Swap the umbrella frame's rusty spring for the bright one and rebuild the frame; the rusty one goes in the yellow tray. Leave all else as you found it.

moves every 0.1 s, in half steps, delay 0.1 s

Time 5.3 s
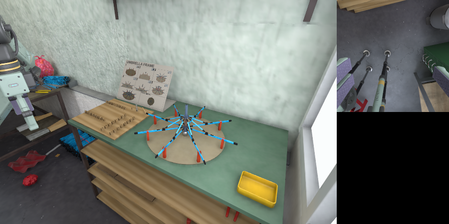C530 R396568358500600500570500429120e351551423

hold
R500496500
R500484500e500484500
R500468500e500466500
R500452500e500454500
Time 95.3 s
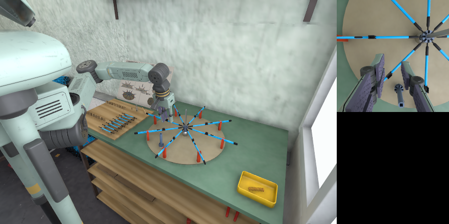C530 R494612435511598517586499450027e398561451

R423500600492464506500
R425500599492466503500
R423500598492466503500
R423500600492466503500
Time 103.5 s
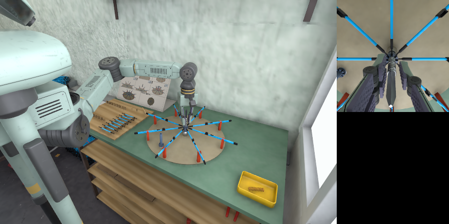C530 R521615431500600500598500521027e432556449

hold
R499494502
R500486500
R500466500
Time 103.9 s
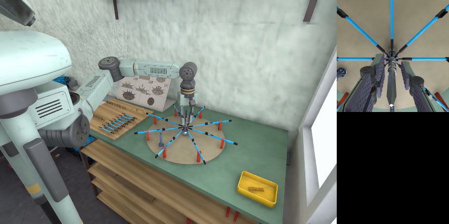C530 R521615432500600500598500521027e432556449

R500444500
R500424500
R500414500
R495424496
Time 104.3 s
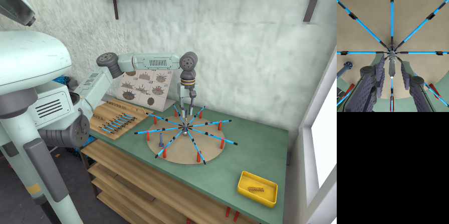C530 R521600432500600500598500521027e432549447

R485442490
R467472480
R448500465
R432526454
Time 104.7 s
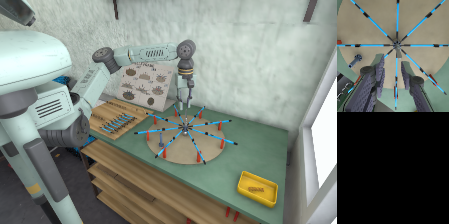C530 R516592428500600500598499521027e430545446

R417548443
R414558441
R417560443e437514506
R432556454e449512504
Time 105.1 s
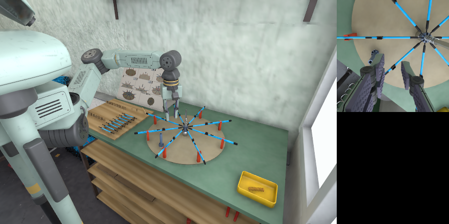C530 R498603416501600501598499521027e413548448

R449550467
R466542478
R484532488
R494520495
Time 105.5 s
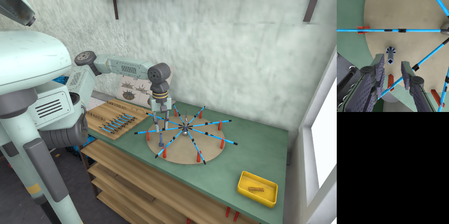C530 R490611411500600501598499521027e408550448

hold
hold
hold
R501518498500502500500
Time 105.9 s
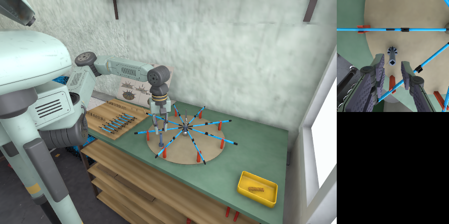C530 R490613411500600500598500521027e408551449

R501536498
R501546498
R500540500
R498530499
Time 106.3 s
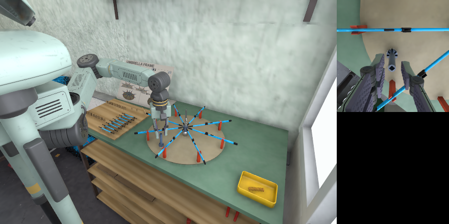C530 R490620410500600500598500520027e409553450

R500520500500500500472
R500510500
hold
hold
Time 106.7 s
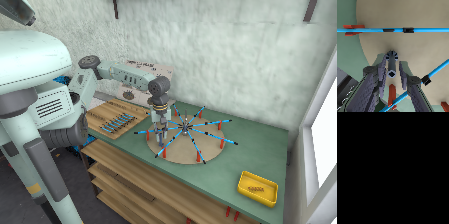C530 R490624410500600500598500520018e410555450

hold
hold
hold
hold
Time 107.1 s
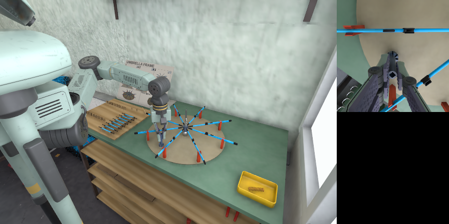C530 R490624410500600500598500520010e409555450

R500498500
R500490500
R500478500
R500456500
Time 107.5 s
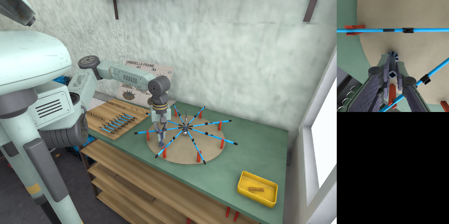C530 R490622410500600500598500520010e409554450

R502432501
R513408509
R528398519e521482494
R549396535e545496500
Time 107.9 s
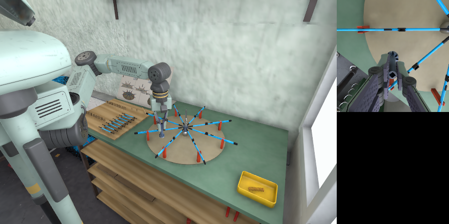C530 R492607411500600500598500520010e408550449

R566402546e558490497
R577412551500502500500
R582422555
R579438553
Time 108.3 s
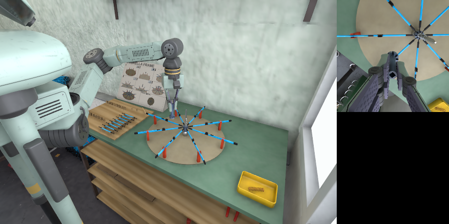C530 R507586422500600499598500519010e423545447

R571452549503502500500
R558476540
R545498531
R525514519
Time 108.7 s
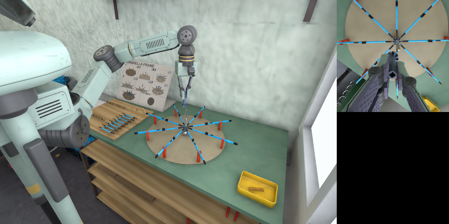C530 R520580431500600500598500518010e434544444

R512520508
hold
R500506500
hold
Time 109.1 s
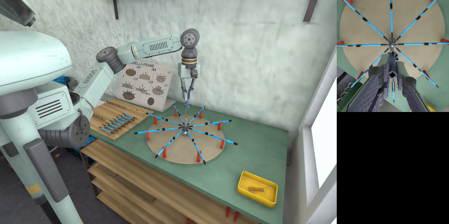C530 R521582432500600501598500518010e435545445

R500500500
R500500500500498500500
R500506500500486500500
R498514499500476500500
R498518499500482500500
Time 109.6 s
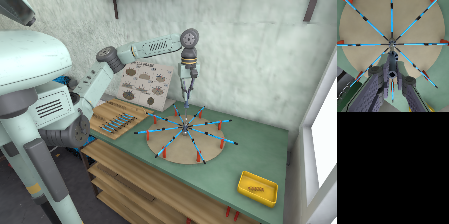C530 R521583432500600501597500524010e434545445

R500518500
R500518500
R500520500
R500532500
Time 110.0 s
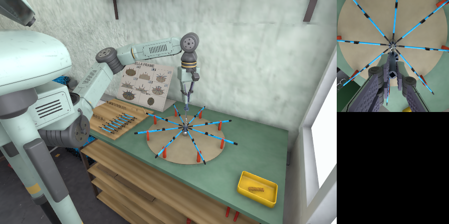C530 R521586431500600501596500530010e434546445

R500544500
R500544500498500499500
R500534500
R500526500
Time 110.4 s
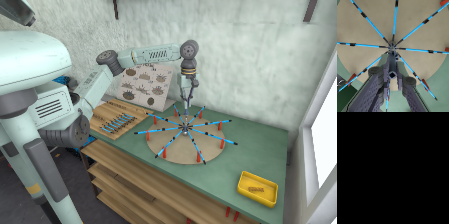C530 R521593432500600501595500530010e433549447

R501520498
hold
hold
hold
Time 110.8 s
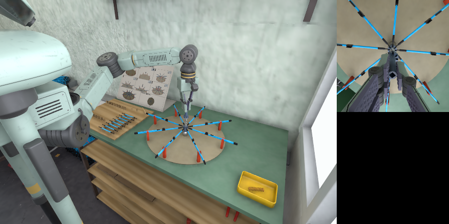C530 R521597432500600501595499530010e433551447

R501500498499500502518
hold
hold
R500500500
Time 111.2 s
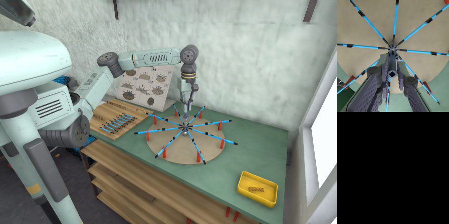C530 R521597431500600500595500530020e433551447

hold
hold
R500494500
R500484500
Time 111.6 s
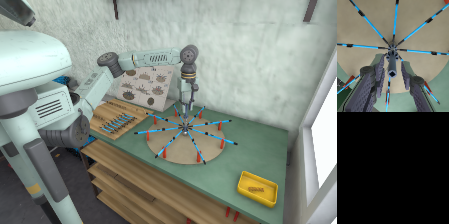C530 R521597431500600500595500530028e433551447

R500466500
R497448500
R486448507500496500486
R467462516498492499500
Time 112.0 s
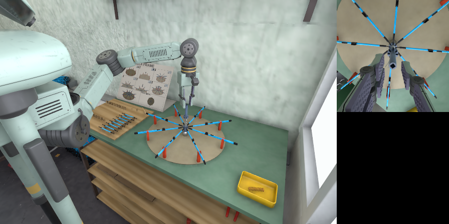C530 R520589432500600500595500530028e433548446

R444488528496486499500
R423512539494482498500
R410530549494478498500
R399542552494476498500
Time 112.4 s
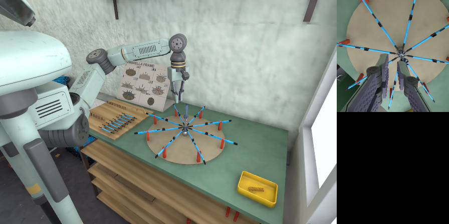C530 R508588438502600497592499540014e422547448

R397548554493476496500
R397550554493474496500
R397548554493476496500
R399548552494476498500
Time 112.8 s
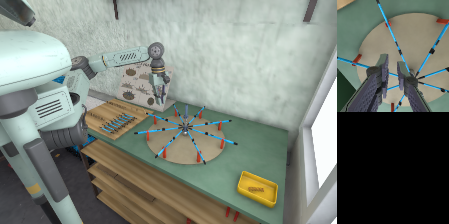C530 R484599451506600493582499558014e392557448

R396548553494476498500
R395550554494474498500
R395550554493474496500
R397550554494476495500
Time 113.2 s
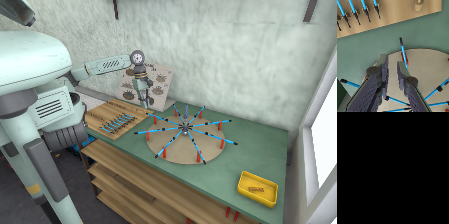C530 R465608460510599490572499570014e376564444

R402550552495478496500
R408548548497478497500
R426546539497482497500
R443542530497486497500
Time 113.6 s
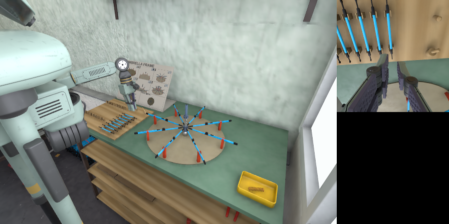C530 R446618470515598489560500580014e360573435

R460536521498490499500
R480528511
R495518503
hold
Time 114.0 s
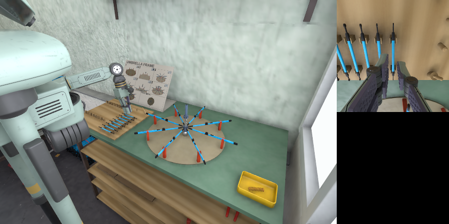C530 R439626474517598488555500584014e354579431

hold
hold
R500512500
R502524501
R502530501
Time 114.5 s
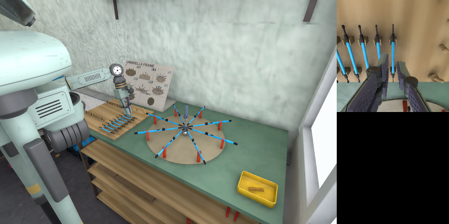C530 R439626474517598489555500584014e354579431

R500526500
R498520499
R500514500500498500486
hold
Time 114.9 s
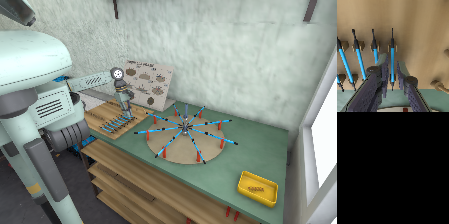C530 R439632474517598489555500584014e354582430

hold
hold
hold
R500500500
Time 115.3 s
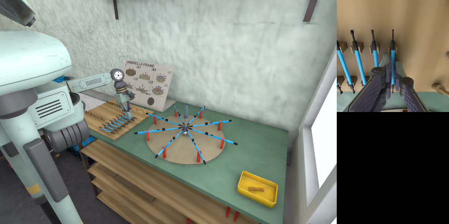C530 R439633474517598489554500584004e354582430

R500498500
R500488500
R501474498
R504452495500502500500
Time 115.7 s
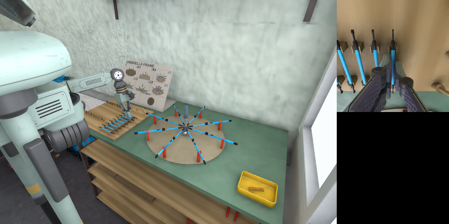C530 R439631474517598489554500584003e354581431

R512434489502504501500
R531422477502508504500
R553422461505514507500
R574438442508520509500
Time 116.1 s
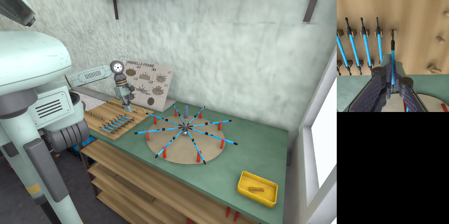C530 R442619472516598490557500582003e356575432

R590460430509524511500
R597478425508524512500
R599488422509526511500
R599492422511526509500
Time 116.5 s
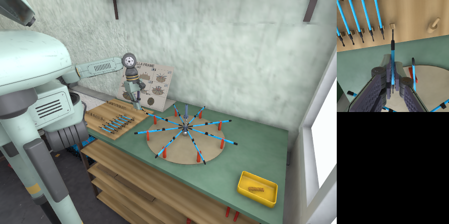C530 R459610459507600494569500573003e369564440

R597492425511526509500
R601492423512526510500
R601492423513526509500
R599492422513526506500
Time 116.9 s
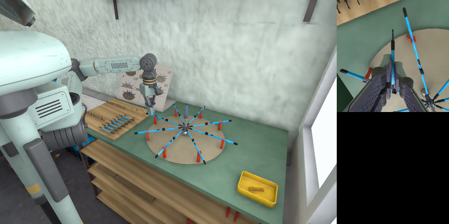C530 R482608441497600503582501557003e397554448

R599490422513526506500
R598492426513526506500
R600492425515526505500
R596492427513524503500
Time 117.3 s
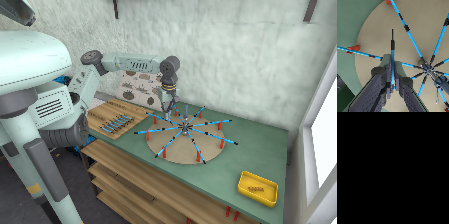C530 R500606427493599512591501542003e418549448

R590492433513524503500
R580494445511522502500
R565496459510518501500
R540502484506512500500
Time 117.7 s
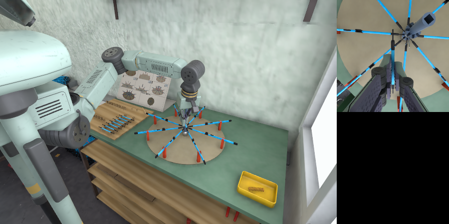C530 R519605413493597523596501526003e443544442

R523508507506508500500
R509510521
R500508518
R497506513
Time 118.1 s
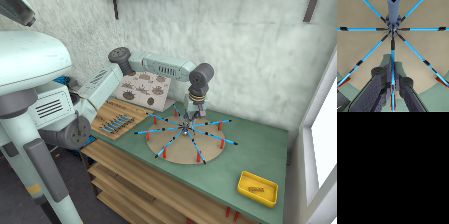C530 R525606413494596527598500520003e448545440

hold
hold
hold
R499510504
R499520507
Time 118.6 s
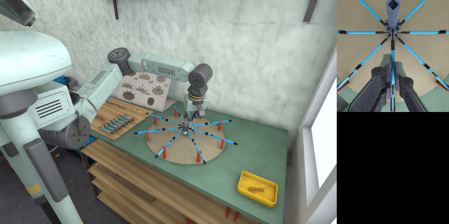C530 R524607414495596527598500520003e448545440

R499526510
R499526507
R499524504
R500522503
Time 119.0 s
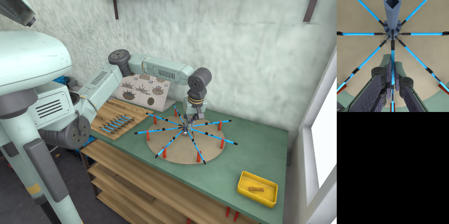C530 R524611416494596527598500520003e448547441

R500518503
R500514500
R500510500
R500508500
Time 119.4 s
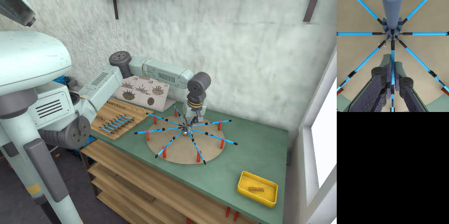C530 R524615416494596527598500521003e448549442

hold
R500502500
hold
hold
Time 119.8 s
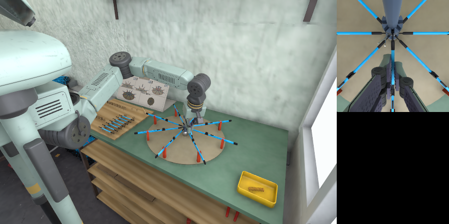C530 R524616416494596527598500520003e448549442

R500500500500500500510
R500500500500500500508
hold
hold
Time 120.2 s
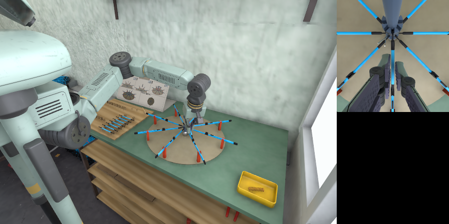C530 R524616416494596527598500520011e448549442

R500494500
R500482497
R497468497
R491454495498498499500
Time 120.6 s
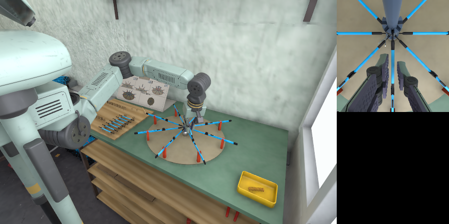C530 R524615416494596527598500520014e448549442

R471456496496494499500
R445474500493488499500
R419496514490482499500
R402508534487478497500
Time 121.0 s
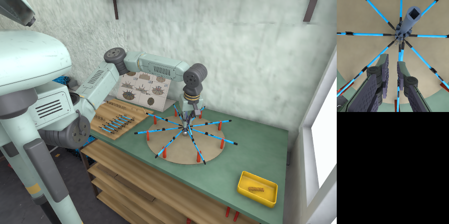C530 R516607415494597524597499526014e437545444

R390514553485474495500
R391514564484472494500
R392514573484472494500
R397514572484472494500
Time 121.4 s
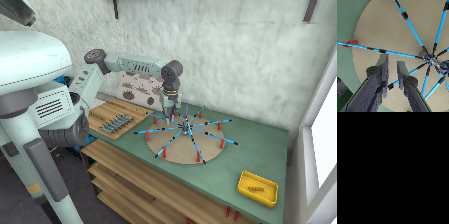C530 R494609427495599513590499543014e408550449

R396516574484472494500
R395516575484472491500
R395514575487472491500
R393512577487472491500
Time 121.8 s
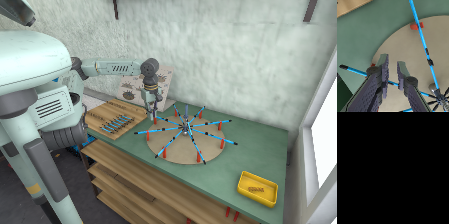C530 R476612440499600502582500558014e386557446

R399512574488472490500
R399516574488472490500
R400520572491474489500
R407524567491476489500
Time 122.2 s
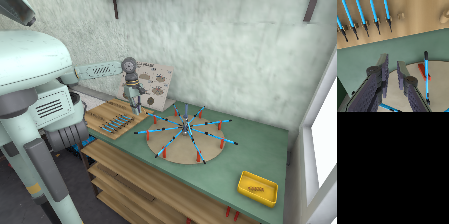C530 R451615457509599492566500575014e359569433

R422530557492480491500
R443538541495484493500
R464540527497490497500
R484532512
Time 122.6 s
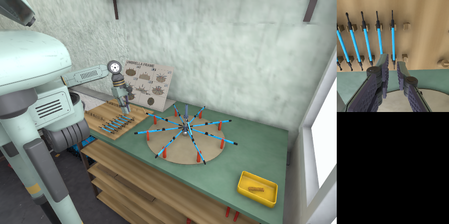C530 R437622468517598489556500583014e350577427

R496520505
hold
hold
hold
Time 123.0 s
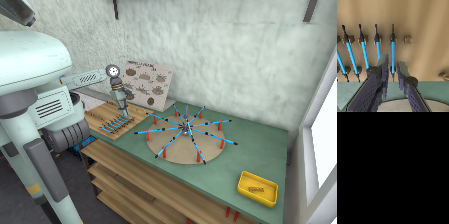C530 R436626469517598489555500584014e350578427

R500512500500498500500
R500524500
R500530500
R502526501
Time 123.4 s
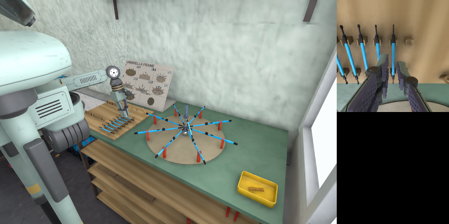C530 R436629469517598489554500584014e350580426

R502520501
R500514500500500500486
hold
hold
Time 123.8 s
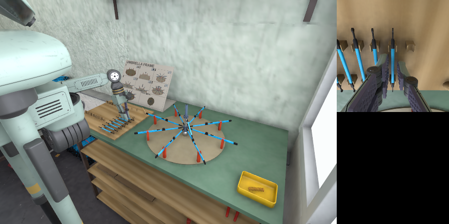C530 R436633469517598489554500584010e350581426

R500500500
hold
hold
R500498500
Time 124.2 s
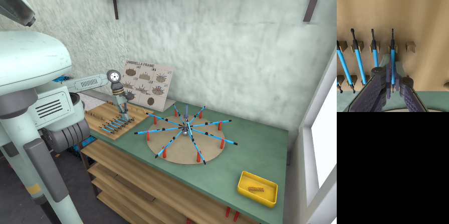C530 R436633469517598489554500584003e350581426

R500490500
R500476500
R505452497
R514432491502500501500
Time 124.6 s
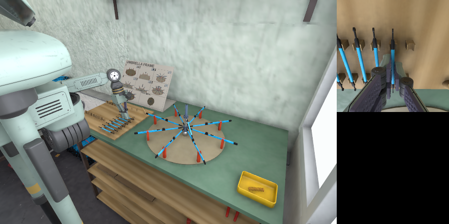C530 R436630469517598489554500584003e350580426

R532420478505500504500
R553418461505500507500
R577432445505500510500
R592452434506500511500
